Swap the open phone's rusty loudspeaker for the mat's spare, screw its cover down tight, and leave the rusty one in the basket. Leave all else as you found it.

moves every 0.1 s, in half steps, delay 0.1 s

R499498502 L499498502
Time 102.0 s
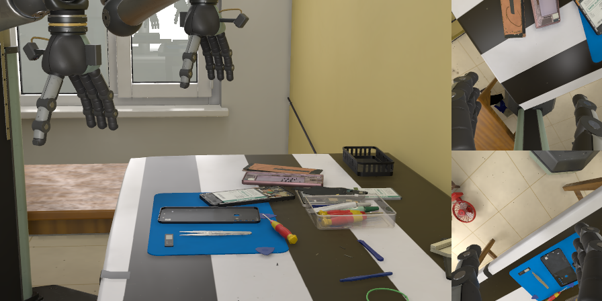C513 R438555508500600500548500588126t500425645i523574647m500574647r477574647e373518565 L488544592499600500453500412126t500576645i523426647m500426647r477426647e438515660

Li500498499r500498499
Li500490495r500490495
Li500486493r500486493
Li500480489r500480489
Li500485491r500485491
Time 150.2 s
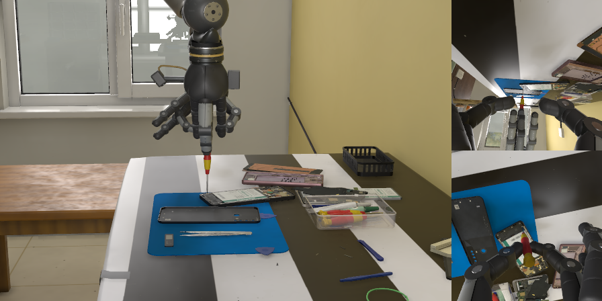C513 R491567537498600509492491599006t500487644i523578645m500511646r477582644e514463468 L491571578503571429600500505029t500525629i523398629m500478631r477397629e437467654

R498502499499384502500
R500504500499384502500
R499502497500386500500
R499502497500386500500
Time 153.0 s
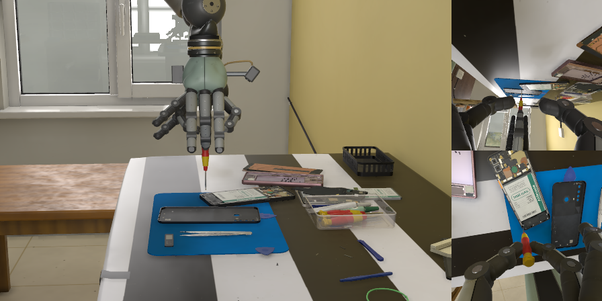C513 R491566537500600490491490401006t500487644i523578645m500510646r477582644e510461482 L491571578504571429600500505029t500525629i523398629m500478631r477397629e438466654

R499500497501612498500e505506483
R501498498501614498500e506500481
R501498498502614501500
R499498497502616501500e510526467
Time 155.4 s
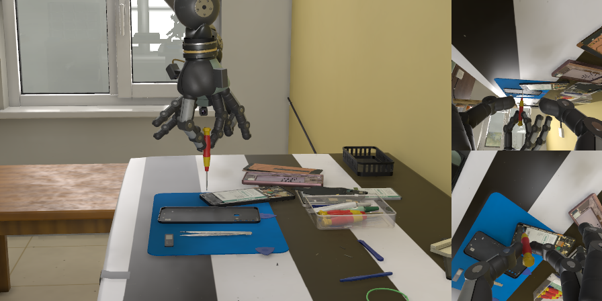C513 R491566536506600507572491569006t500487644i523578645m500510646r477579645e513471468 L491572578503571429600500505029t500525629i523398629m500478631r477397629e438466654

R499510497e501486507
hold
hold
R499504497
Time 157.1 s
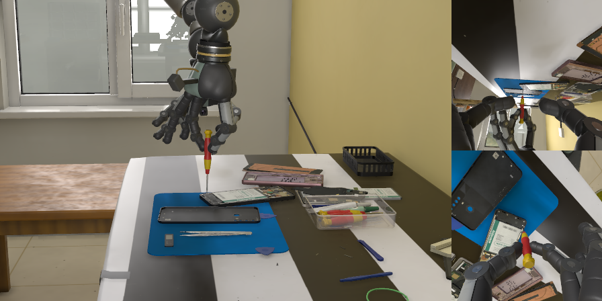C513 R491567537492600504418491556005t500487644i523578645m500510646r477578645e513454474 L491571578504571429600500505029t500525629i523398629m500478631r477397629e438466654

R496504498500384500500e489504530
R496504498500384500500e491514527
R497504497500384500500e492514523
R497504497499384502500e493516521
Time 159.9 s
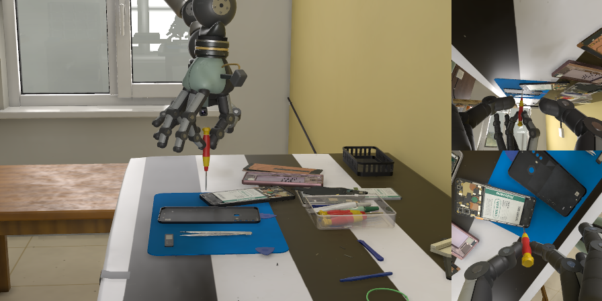C513 R491566537493600494417490445006t500487644i523578645m500510646r477578645e512461478 L491572578503571429600500505029t500525629i523398629m500478631r477397629e438466654

R498500495501616498500e507516468
R497498497503614499500e506506470
R501498498501614498500
R497500497500616500500
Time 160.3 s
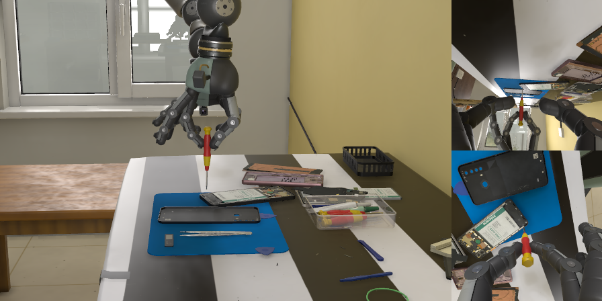C513 R491566537491600502404491528006t500487644i523578645m500510646r477578645e513465470 L491571578504571429600500505029t500525629i523398629m500478631r477397629e438466654

R498498495500616500500
R498498495501612498500e501516483
R497498497501610498500e502496496
R496498498501610498500
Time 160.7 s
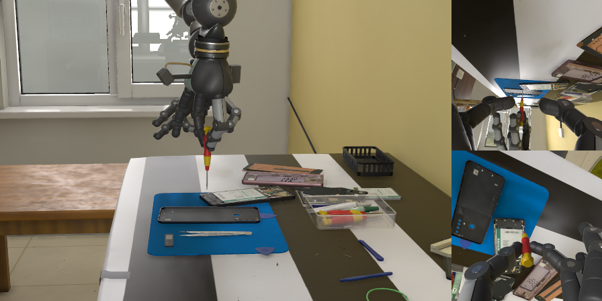C513 R492566536495600508459491591006t500487644i523578645m500510646r477578645e514472464 L491572578503571429600500505029t500525629i523398629m500478631r477397629e438466654

R496498498500608500500e498508504
R497500497500610500500e499496513
R497498497501614498500
R496498498501590498500
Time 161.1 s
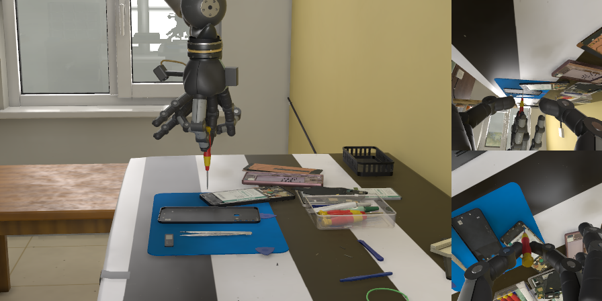C513 R491566536502600509539491592006t500487644i523578645m500510646r477578645e514472465 L491571578504571429600500505029t500525629i523398629m500478631r477397629e438466654

R496498498500544500500e498508506
hold
hold
hold
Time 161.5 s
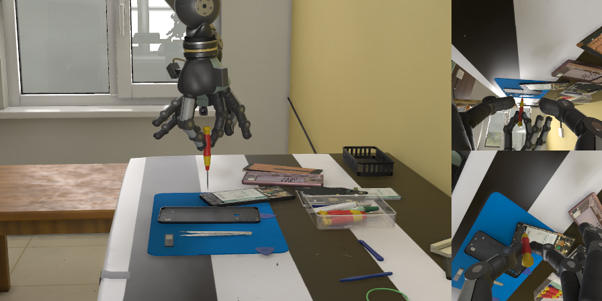C513 R491565536506600507572491569006t500487644i523578645m500510646r477578645e513474467 L491571579504571429600500505029t500525629i523398629m500478631r477397629e438466654

R496504498e501494503
R495510496e502488505
R495510496e502488505
R496508498e501492503
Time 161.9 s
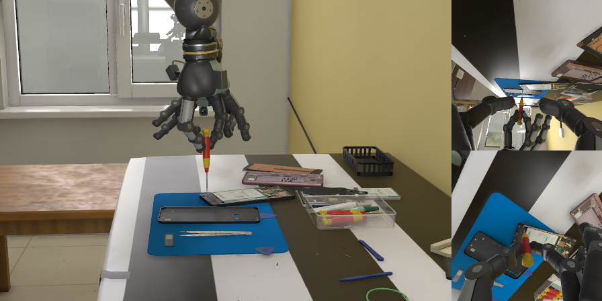C513 R491567536506600507572491569006t500487644i523578645m500510646r477578645e513473467 L491572578503571429600500505029t500525629i523398629m500478631r477397629e438466654

Re500492504
R499504497
hold
hold
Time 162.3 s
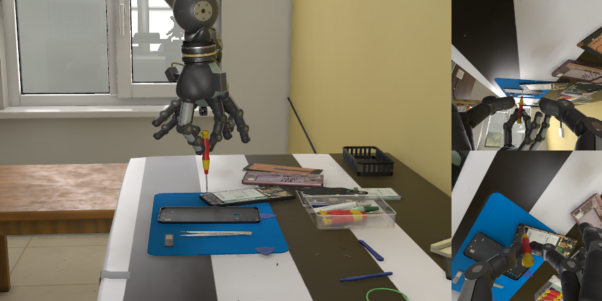C513 R491567536506600507572491569005t500487644i523578645m500510646r477578645e513471468 L491572578503571429600500505029t500525629i523398629m500478631r477397629e438466654

R502504496500454500500
R502504496500406500500
R502504496500386500500e506472492
R502504496499384502500
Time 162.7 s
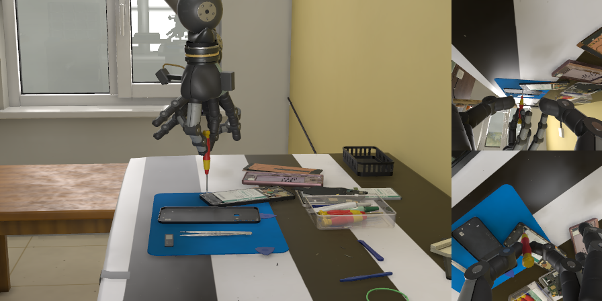C513 R491567536502600509535491593005t500487644i523578645m500510646r477578645e514469467 L491571578504571429600500505029t500525629i523398629m500478631r477397629e438466654

R503504499499384502500e502466505
R503504499499384502500
R503504499500384500500
R500504500500384500500e493468532
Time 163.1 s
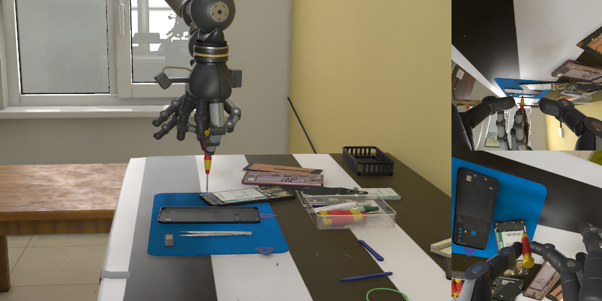C513 R492567536494600507442491581005t500487644i523578645m500510646r477578645e514459469 L491571579504571429600500505029t500525629i523398629m500478631r477397629e438466654

R499504502499386502500
R499504502499384502500m500471484e487464545
R499504502499384502500
R498504499500384500500e486494538
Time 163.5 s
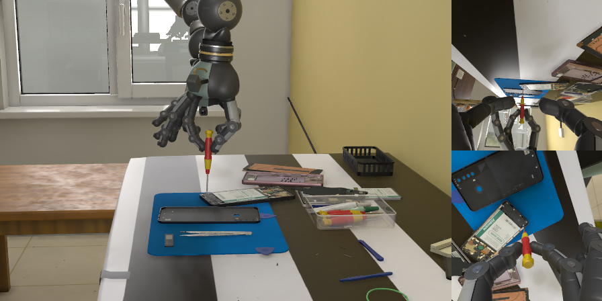C513 R492567537491600501402491520005t500487644i523578645m500510646r477578645e512453476 L491571579504571429600500505029t500525629i523398629m500478631r477397629e438466654

R496504498500384500500e492514525
R494504499499382502500e492520525
R496504500499384502500e492520523
R494504499500384500500e495520517
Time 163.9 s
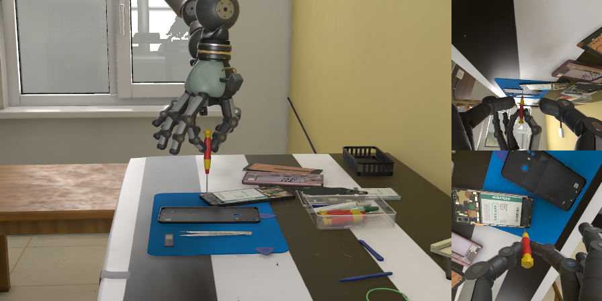C513 R492567537493600494422490439005t500487644i523578645m500510646r477578645e510452482 L491571578504571429600500505029t500525629i523398629m500478631r477397629e438466654

R494504499500384500500e495514517
R494504498500384500500e493506517
R494504498500382500500e495510511
R493504495500384500500e500518500
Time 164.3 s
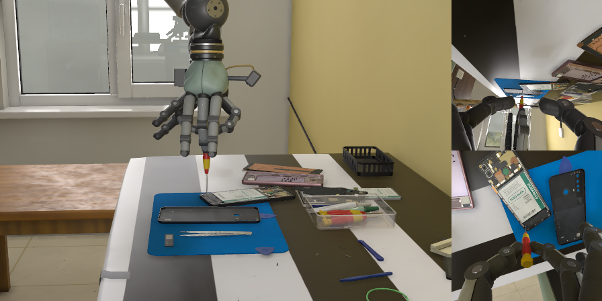C513 R491567537500600491496491401005t500487644i523578645m500510646r477578645e509454485 L491572578504571429600500505029t500525629i523398629m500478631r477397629e438466654

R494504493500386500500e501510498 Le504496500
R494504493499384502500e502508494
R496504494499384502500e505508489
R496504494500392500500e507510483 Le498506499
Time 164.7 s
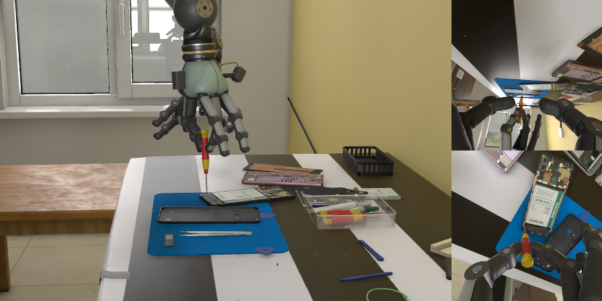C513 R490567537507600494572491432005t500487644i523578645m500510646r477578645e509456485 L491571578504571429600500505029t500525629i523398629m500478631r477397629e439465654

R498498495500432500500
R499494497500482500500
R500492500500542500500
R497492501500590500500e498516504
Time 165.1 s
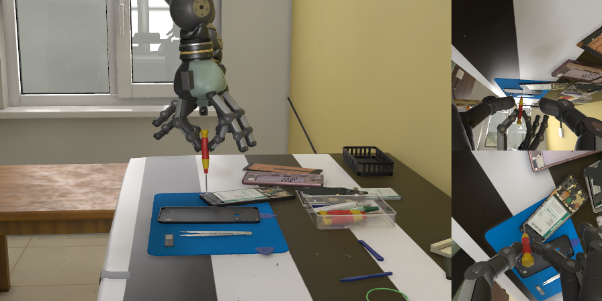C513 R490567537509600497591491460006t500487644i523578645m500510646r477578645e510456482 L491571578504571429600500505029t500525629i523398629m500478631r477397629e438466654

R499494502501612498500e498524506
R499496502501616498500
R500498500503616499500e500508500
R501500498501616498500
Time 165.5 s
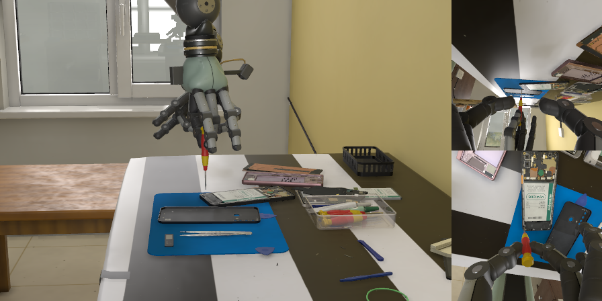C513 R490566537503600492533491406006t500487644i523578645m500510646r477578645e510461482 L491571579504571429600500505029t500525629i523398629m500478631r477397629e438466654

R503498499501614498500e502498496
R501498498501614498500e503496488
R501496498501614498500e504496485
R501498498502616501500
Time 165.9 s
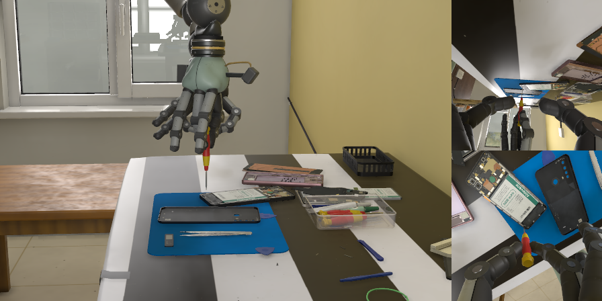C513 R491566537497600492451491413006t500487644i523578645m500510646r477578645e511460481 L491571579504571429600500505029t500525629i523398629m500478631r477397629e438466654

R502500494500616500500e508508471
R501500494501614498500
R500498496501614498500e508526466
R497498497500614500500e506522470
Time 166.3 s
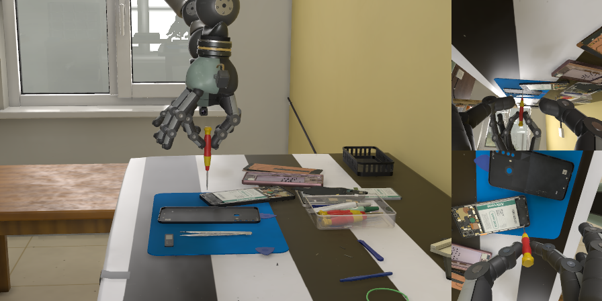C513 R491566537491600499401491492006t500487644i523578645m500510646r477578645e513465473 L491571578504571429600500505029t500525629i523398629m500478631r477397629e438466654

R500498496501616498500e505508478
R497498497501614498500
R497500497501616498500
R498500495500614500500e500530480
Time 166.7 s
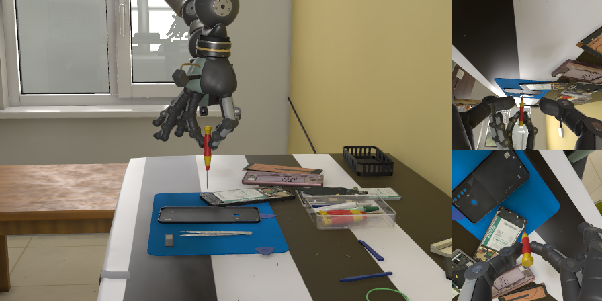C513 R492566537493600504422492562006t500487644i523578645m500510646r477578645e514467468 L491571579504571429600500505029t500525629i523398629m500478631r477397629e438466654

R498498495500614500500e500516485
R494498498501612498500e501498498
R494498498501610498500
R496498498501610498500e499500508
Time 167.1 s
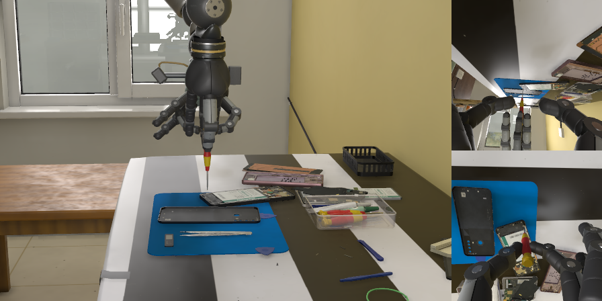C513 R491566536499600508496492600006t500487644i523578645m500510646r477578645e514471465 L491572578503571429600500505029t500525629i523398629m500478631r477397629e438466654

R497498497500608500500e497496516
R496498498500608500500e497500518
R496498498500578500500e497498518
R498498499501534498500
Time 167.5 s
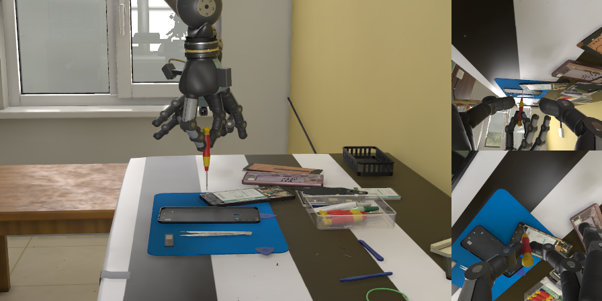C513 R491566536504600506567493573006t500487644i523578645m500510646r477578645e513471467 L491571578503571429600500505029t500525629i523398629m500478631r477397629e438466654

hold
hold
R497504497e499494506
R496510498e499494506
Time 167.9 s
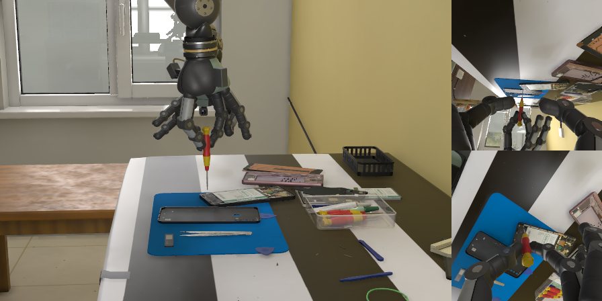C513 R491566536505600506573492568006t500487644i523578645m500510646r477578645e513470468 L491571578504571429600500505029t500525629i523398629m500478631r477397629e438466654

R496510498e499492506
R497508497e500490504
Re500492504
R499504497
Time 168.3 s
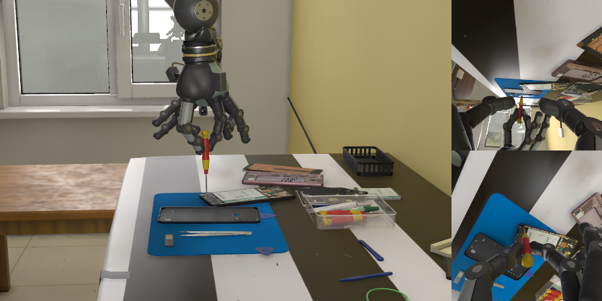C513 R491567536505600506573492568006t500487644i523578645m500510646r477578645e513468469 L491571578504571429600500505029t500525629i523398629m500478631r477397629e438466654

hold
hold
R500504496499452502500
R502504496499404502500
R502504496499386502500e503472499
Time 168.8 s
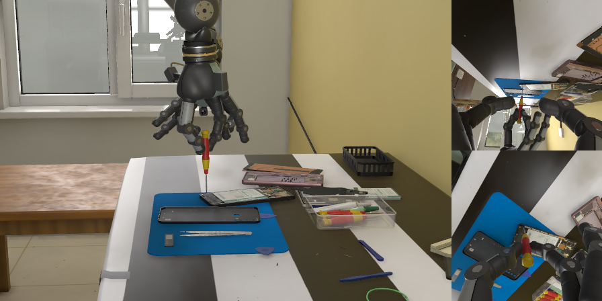C513 R491567536504600507563492578006t500487644i523578645m500510646r477578645e513467469 L491571578504571429600500505029t500525629i523398629m500478631r477397629e438466654

R502504496500384500500
R501504498500384500500e499466513
R501504498499384502500
R503502499499384502500e493464527
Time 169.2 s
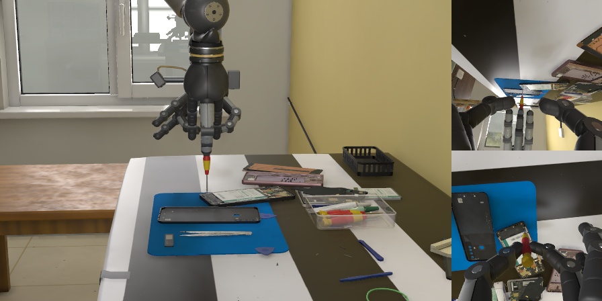C513 R491568536498600508482492598006t500487644i523578645m500510646r477578645e514460470 L491572578503571429600500505029t500525629i523398629m500478631r477397629e438466654

R500502500500382500500
R500500500500384500500
R499498502499386502500
R500498500499384502500e488486532
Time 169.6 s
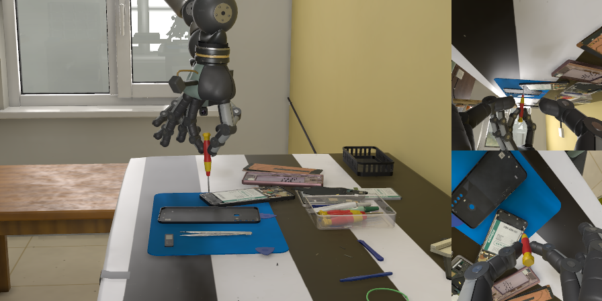C513 R491568537493600503414492550006t500487644i523578645m500510646r477578645e512452476 L491572579503571429600500505029t500525629i523398629m500478631r477397629e438466654

R497498501500384500500e492506523
R496498500500386500500e495516517
R497498501500386500500e495516517
R496498500499384502500e496518515
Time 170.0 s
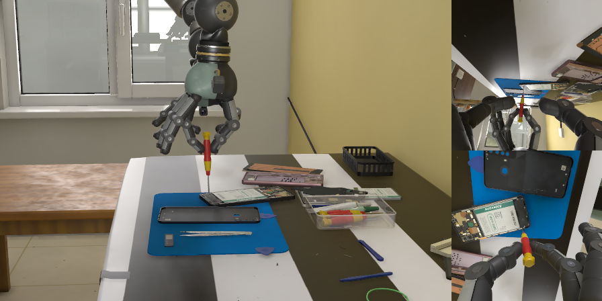C513 R491568537493600496410492458006t500487644i523578645m500510646r477578645e510452482 L491572578503571429600500505029t500525629i523398629m500478631r477397629e438466654

R496498498499386502500e497514512
R496500498500384500500e493506517
R496500498500384500500e494506515
R494498498500386500500e498512506
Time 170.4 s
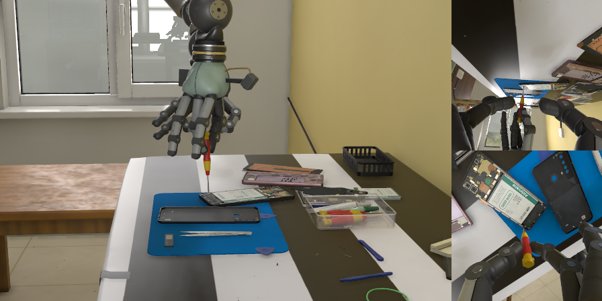C513 R491568537498600492464492407006t500487644i523578645m500510646r477578645e509454484 L491572578503571429600500505029t500525629i523398629m500478631r477397629e438466654

R494498498500386500500e503520497
R495500496500384500500e504510495
R497498497500384500500e503508493
R499498497500386500500e503496493
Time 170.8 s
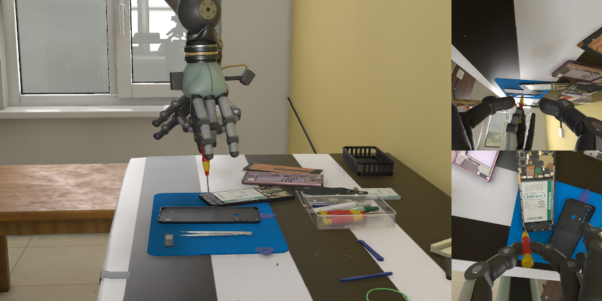C513 R491568537505600494557492418006t500487644i523578645m500510646r477578645e510457483 L491572578503571429600500505029t500525629i523398629m500478631r477397629e438466654

R497498497499394502500e505504487
R497492497499434502500
R497488497500484500500
R498488499500544500500
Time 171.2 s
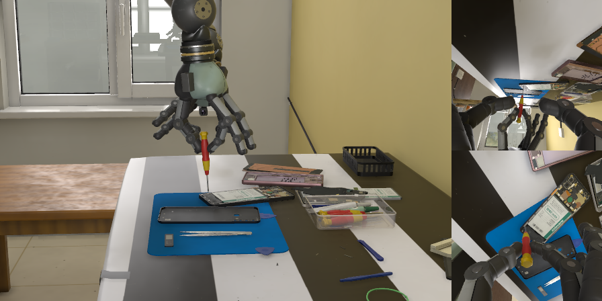C513 R490567537507600498593492465006t500487644i523578645m500510646r477578645e510456481 L491571578504571429600500505029t500525629i523398629m500478631r477397629e438466654

R500492500502590501500e501518503
R500496500503610499500e500520500
R498498499501614498500
R500498500500616500500e499514502
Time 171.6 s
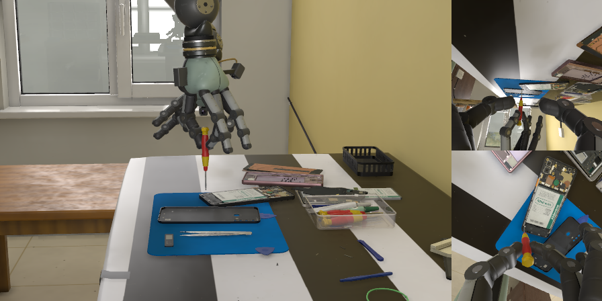C513 R491566537505600495562493422006t500487644i523578645m500510646r477578645e511459481 L491571579504571429600500505029t500525629i523398629m500478631r477397629e438466654

R501498498500614500500
R501498498501614498500e502502496
R501498498501614498500e502502494
R501498498501616498500e503496493
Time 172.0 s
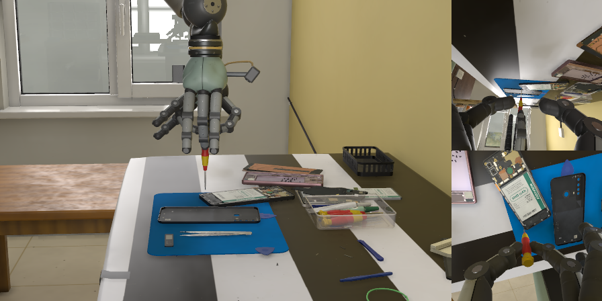C513 R491566537499600492481492402006t500487644i523578645m500510646r477578645e511461480 L491571579504571429600500505029t500525629i523398629m500478631r477397629e438466654

R499498497501614498500
R500498496501612498500e507518475
R500500496500614500500e507508475
R499498497500614500500
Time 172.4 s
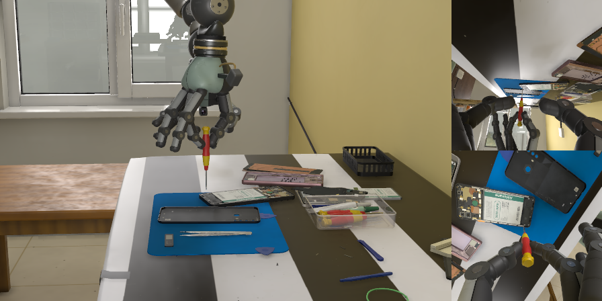C513 R491566537494600496408492461006t500487644i523578645m500510646r477578645e512463475 L491572578503571429600500505029t500525629i523398629m500478631r477397629e438466654

R499498497501612498500e505518472
R499498497501612498500e505504478
R500498496501614498500
R498498495500616500500e502528475
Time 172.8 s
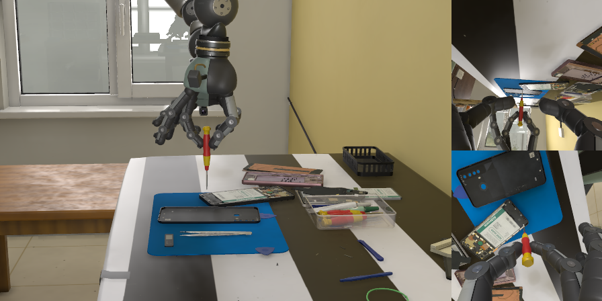C513 R491566537493600502410493543006t500487644i523578645m500510646r477578645e514466469 L491572578503571429600500505029t500525629i523398629m500478631r477397629e438466654

R497500497500616500500e502512486
R497500497501614498500e501502492
R497498497501614498500
R496498498500614500500e499504502
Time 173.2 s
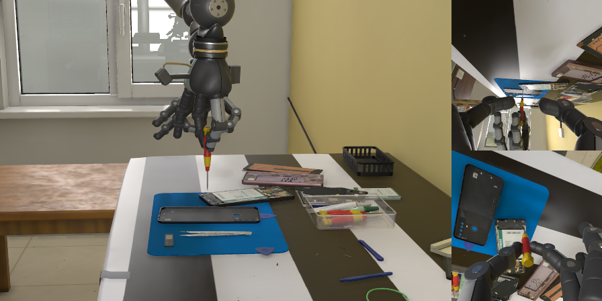C513 R491566536496600506464493593006t500487644i523578645m500510646r477578645e514468467 L491571578503571429600500505029t500525629i523398629m500478631r477397629e438466654

R496498498500610500500e499498508
R496496498501608498500e497500512
R496498498501606498500e497494516
R497500497500572500500
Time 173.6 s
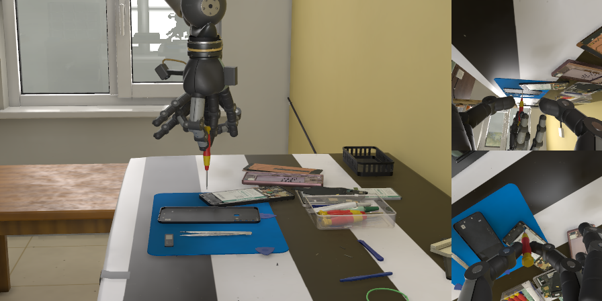C513 R491565536502600507545493589006t500487644i523578645m500510646r477578645e514469467 L491571579504571429600500505029t500525629i523398629m500478631r477397629e438466654

R498498499500530500500
hold
hold
R496504498
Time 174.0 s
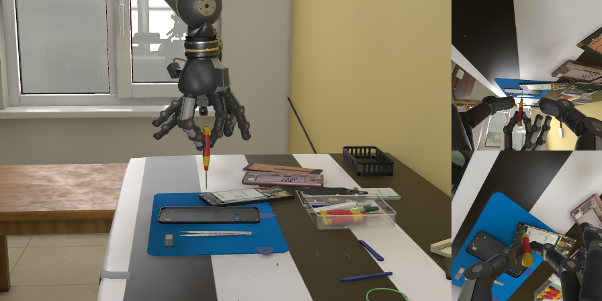C513 R491565536504600505572494570006t500487644i523578645m500510646r477578645e513469469 L491571578503571429600500505029t500525629i523398629m500478631r477397629e438466654

R496508498
R498510499
R499508497
R499504497
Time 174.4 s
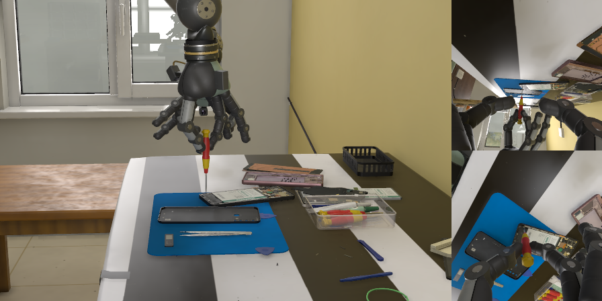C513 R491567537504600506571493570006t500487644i523578645m500510646r477578645e513470469 L491571578504571429600500505029t500525629i523398629m500478631r477397629e438466654

hold
hold
R497498497
R497492497
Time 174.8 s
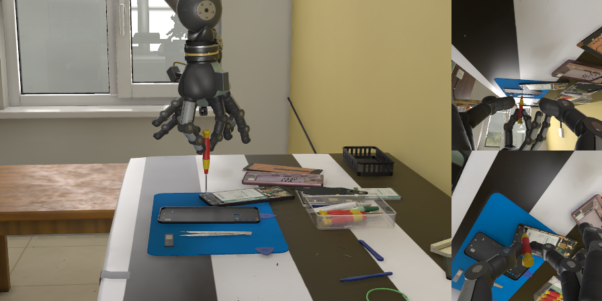C513 R491567537504600506571493570006t500487644i523578645m500510646r477578645e513470469 L491571578504571429600500505029t500525629i523398629m500478631r477397629e438466654

R499492497
hold
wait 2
R499500497
R499504497
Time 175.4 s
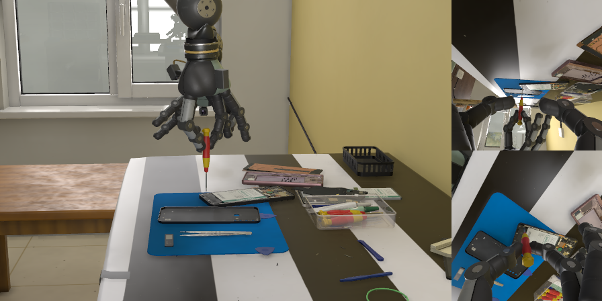C513 R491566536504600506571494570006t500487644i523578645m500510646r477578645e513470469 L491571578504571429600500505029t500525629i523398629m500478631r477397629e438466654

R497506497
R497506497
hold
R499504497
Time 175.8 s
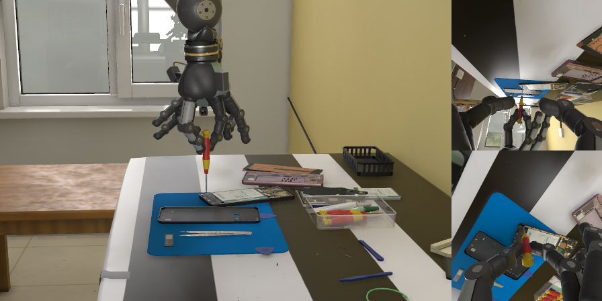C513 R491567536504600506571493570006t500487644i523578645m500510646r477578645e513470469 L491571578504571429600500505029t500525629i523398629m500478631r477397629e438466654

hold
hold
R499504497500452500500e503486499
R499504497500404500500
R502504496500388500500e503468503
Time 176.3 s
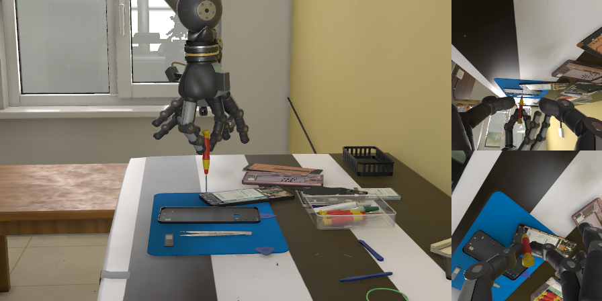C513 R491567536503600506561493579006t500487644i523578645m500510646r477578645e513469469 L491572578503571429600500505029t500525629i523398629m500478631r477397629e438466654

R501504498499384502500
R501504498499384502500
R499504497500384500500e498468521
R499504497500384500500
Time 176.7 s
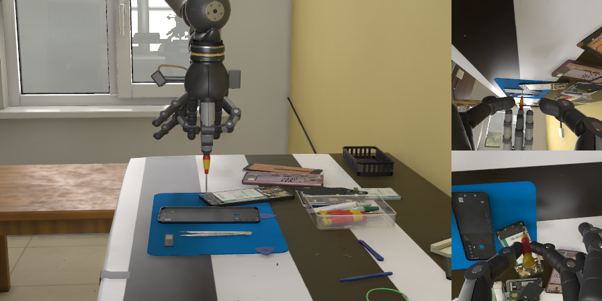C513 R491567537497600506481493598005t500487644i523578645m500510646r477578645e514462470 L491571578504571429600500505029t500525629i523398629m500478631r477397629e438466654

R498502499499386502500
R500502500499384502500e488464538
R500504500500384500500
R499504497500386500500e488480534
